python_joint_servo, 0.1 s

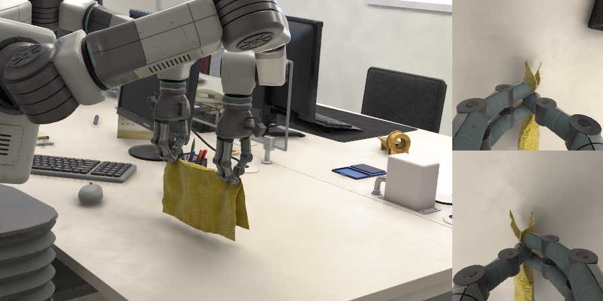R joints -44 137 44 98 -67 67 40, 559 -219 158, 0 0 -100, -100 -3 0, 0, tips 0 -6 146, 12 4 147, -12 4 147. L joints 118 17 -111 83 -73 75 63, 555 -11 158, 0 -1 -100, 100 2 0, 0, tips 0 5 146, 12 -5 147, -12 -3 147. Torso joints 175. Camera -518 -1330 603, 67 70 -24, 73 -68 5
right.servo_j([-0.760, 2.397, 0.771, 1.715, -1.177, 1.174, 0.690])
right.gripper.move(0.000)
right.move_thumb(0.000, -0.006, 0.146)
right.move_index(0.012, 0.004, 0.147)
right.move_middle(-0.012, 0.004, 0.147)
left.servo_j([2.058, 0.290, -1.941, 1.450, -1.272, 1.315, 1.095])
left.gripper.move(0.000)
left.move_thumb(0.000, 0.005, 0.146)
left.move_index(0.012, -0.005, 0.147)
left.move_middle(-0.012, -0.003, 0.147)
torso.move(0.175)

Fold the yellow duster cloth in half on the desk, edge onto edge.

right.servo_j([-0.760, 2.397, 0.770, 1.719, -1.178, 1.172, 0.694])
right.move_thumb(0.000, 0.022, 0.128)
right.move_index(0.012, -0.018, 0.134)
right.move_middle(-0.012, -0.019, 0.134)
left.servo_j([2.059, 0.292, -1.941, 1.457, -1.273, 1.314, 1.101])
left.move_thumb(0.000, -0.024, 0.127)
left.move_index(0.012, 0.017, 0.134)
left.move_middle(-0.012, 0.019, 0.134)
